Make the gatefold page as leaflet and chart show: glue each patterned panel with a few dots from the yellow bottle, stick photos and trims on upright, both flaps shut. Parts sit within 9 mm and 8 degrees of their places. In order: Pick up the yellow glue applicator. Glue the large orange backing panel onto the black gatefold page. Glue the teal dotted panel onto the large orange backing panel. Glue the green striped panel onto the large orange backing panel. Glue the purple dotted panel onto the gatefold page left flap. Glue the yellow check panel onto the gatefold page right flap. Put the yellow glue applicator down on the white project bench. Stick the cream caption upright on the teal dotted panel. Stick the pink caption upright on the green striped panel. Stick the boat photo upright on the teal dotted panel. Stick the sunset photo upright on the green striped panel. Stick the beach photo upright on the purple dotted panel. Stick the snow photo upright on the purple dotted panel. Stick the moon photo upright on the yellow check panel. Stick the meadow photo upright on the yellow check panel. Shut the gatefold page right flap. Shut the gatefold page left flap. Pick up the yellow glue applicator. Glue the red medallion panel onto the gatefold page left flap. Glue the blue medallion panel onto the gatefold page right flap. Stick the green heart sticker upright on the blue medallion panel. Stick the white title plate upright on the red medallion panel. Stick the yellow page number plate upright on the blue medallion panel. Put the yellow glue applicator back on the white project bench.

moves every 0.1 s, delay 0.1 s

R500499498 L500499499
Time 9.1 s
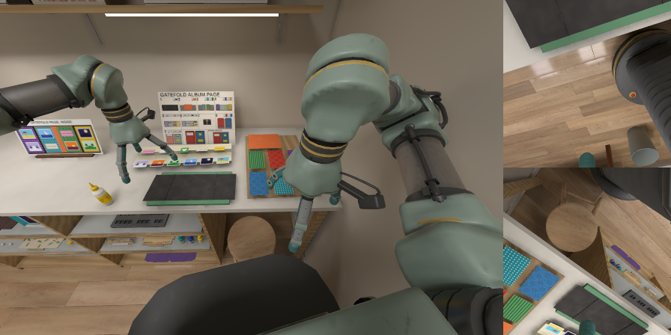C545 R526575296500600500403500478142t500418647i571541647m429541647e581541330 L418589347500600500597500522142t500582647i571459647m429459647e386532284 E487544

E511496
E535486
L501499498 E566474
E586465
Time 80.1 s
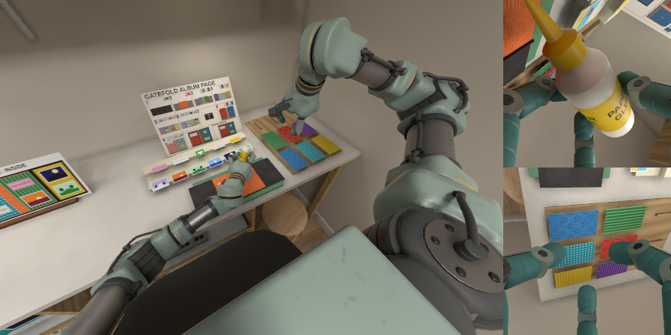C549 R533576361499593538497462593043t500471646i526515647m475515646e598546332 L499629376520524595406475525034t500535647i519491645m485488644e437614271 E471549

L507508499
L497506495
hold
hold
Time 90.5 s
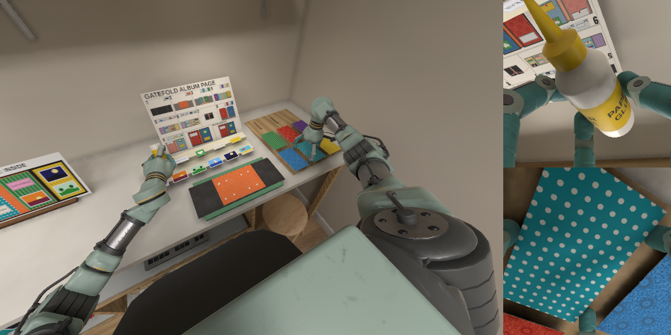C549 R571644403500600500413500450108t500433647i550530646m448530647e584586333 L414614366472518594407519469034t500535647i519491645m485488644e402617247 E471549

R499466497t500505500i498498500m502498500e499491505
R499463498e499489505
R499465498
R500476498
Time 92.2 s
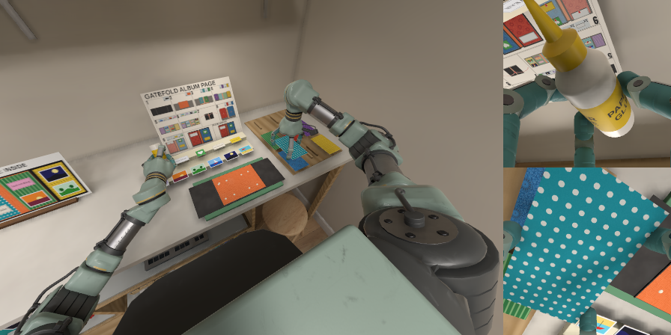C549 R533623381501600501413501451106t500434646i550530646m449531646e583581336 L414614366472518594407519469034t500535647i519491645m485488644e402617247 E471549

R434500462e464504513
R434500461e459504513
R435501462e454504512
R435502462e450504511
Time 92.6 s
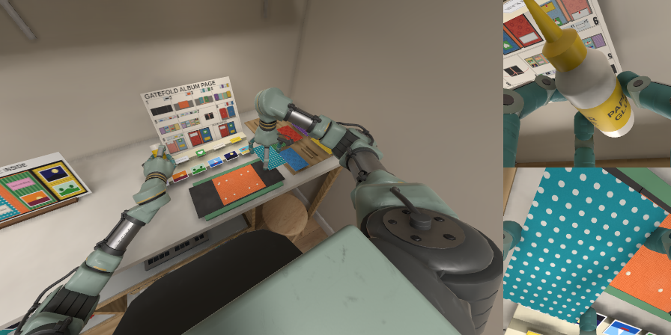C549 R506624366500600501413501452106t500434646i550530646m449531647e569582341 L414614366472518594407519469034t500535647i519491645m485488644e402617247 E471549

R435503462e445504509
R435504462e444505506
R439507464500501500500e444508501
R445511468
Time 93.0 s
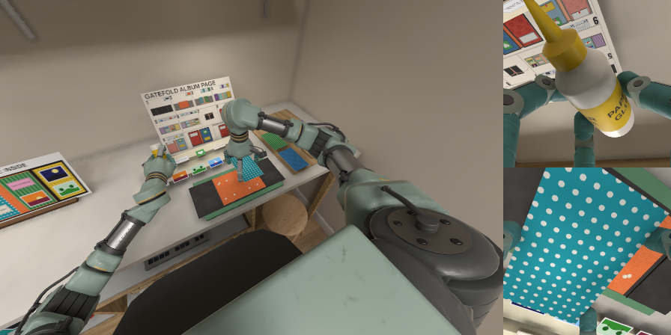C549 R483626353500600501412501452106t500434646i550530646m449531646e550583343 L414614366472518594407519469034t500535647i519491645m485488644e403617247 E471549

R459515476
R474518484
R489514491
hold
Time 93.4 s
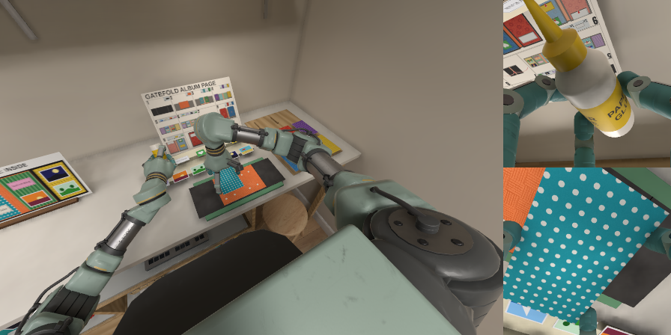C549 R471632346501600500412501452106t500434646i550530646m449531646e539588341 L414615366472518594407520469034t500535647i519491645m485488644e403617247 E471549

hold
R500498499500500501500
R500498499
R500500499
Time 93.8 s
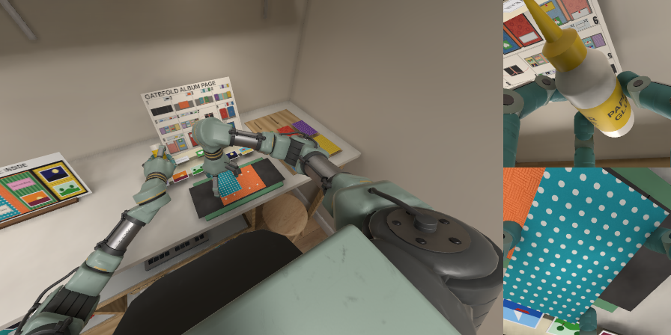C549 R471633346500600501412500452106t500434646i550530646m449531646e539588341 L414615366472518594407519469034t500535647i519491645m485488644e403617247 E471549

R502510500
R502520500500501500500
R502524500e499523489
R501520500e498520490
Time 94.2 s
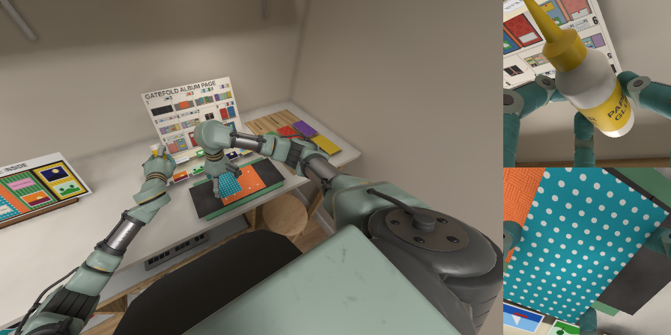C549 R471639347500600500412500453106t500434646i550530646m449531646e540593339 L414615366472518594407519469034t500535647i519491645m485488644e403617247 E471549

R501515499501500500500e498516491
R501511499
R501506499
hold
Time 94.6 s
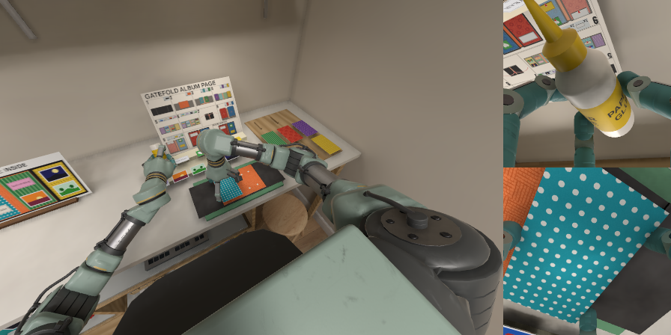C549 R471644347500600501412500453106t500434646i550530646m449531646e540598336 L414614366472518594407519469034t500535647i519491645m485488644e403617247 E471549

Rt500502501i501499501m499499501
Rt500498501i507502501m494502501
Rt500496500i510504500m491504500
Rt500496500i510504500m492504500
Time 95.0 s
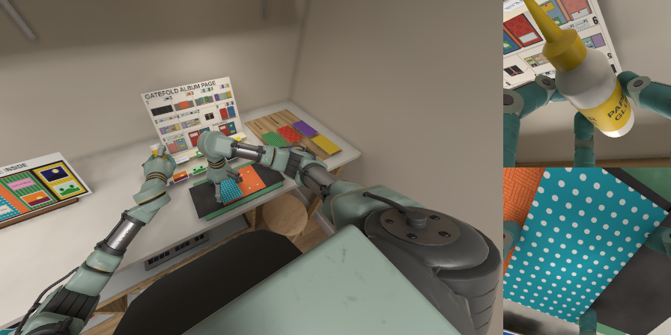C549 R471644347500600501412500453112t500433647i553531647m446532647e540598336 L414615366472518594407519469034t500535647i519491645m485488644e403617247 E471549

Ri506503499m495503499
Rt500499500
hold
hold
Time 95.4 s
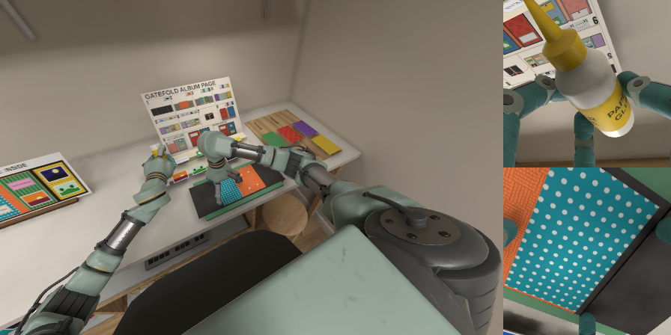C549 R471644347500600501412500453125t500430647i561535646m439535647e540598336 L414615366472518594407519469034t500535647i519491645m485488644e403617247 E471549

R500493499
R500486499
R500477499
R501471499
R501467499
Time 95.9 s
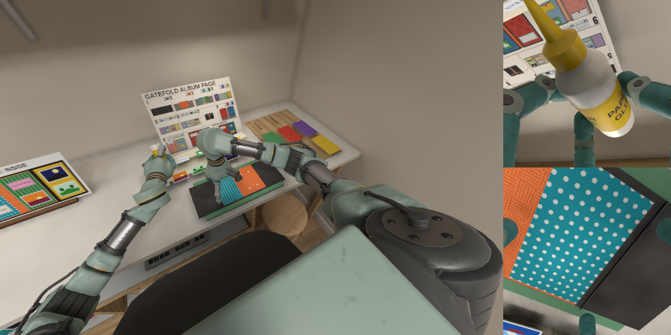C549 R471639347500600501412500453125t500430647i561535646m439535646e540592339 L414615366472518594407519469034t500535647i519491645m485488644e403617247 E471549

R501467499
R500477499
hold
R500497498
